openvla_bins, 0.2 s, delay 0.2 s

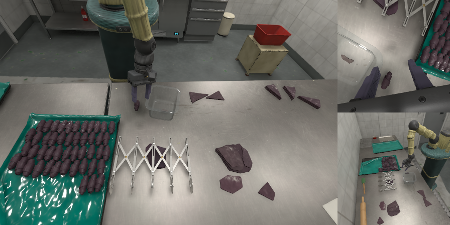R -122 -65 693, -16 82 55, -74 27 -62, 56. Camera 670, 9 -61 -79

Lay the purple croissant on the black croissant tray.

115 129 138 109 151 131 130
